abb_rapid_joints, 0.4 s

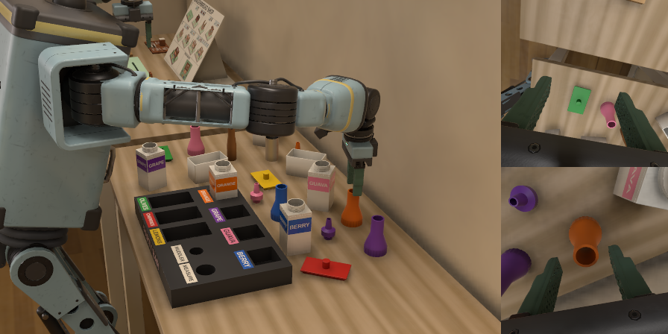R joints 104 38 -102 63 -86 77 -131, 602 -335 103, 0 0 -100, 41 91 0, 52. L joints 102 85 -66 119 99 -108 -64, 349 436 293, 0 0 -100, 99 -17 0, 71. Torso joints 476. Base. Camera -287 -1472 829, 43 80 -43, 88 -48 -1
T_ROB_R: MoveAbsJ [104.2,37.9,-101.6,62.8,-85.8,77.0,-131.4], vmax, fine, tool0;
T_ROB_R: g_MoveTo 52.1;
T_ROB_L: MoveAbsJ [102.4,84.6,-65.8,118.8,99.4,-107.7,-64.2], vmax, fine, tool0;
T_ROB_L: g_MoveTo 70.7;
Set_torso [476.1];
Set_base [0.0,0.0,0.0];

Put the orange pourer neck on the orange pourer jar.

T_ROB_R: MoveAbsJ [100.0,35.9,-101.8,59.3,-86.7,73.4,-132.6], vmax, fine, tool0;
Set_base [-0.2,-0.2,0.0];
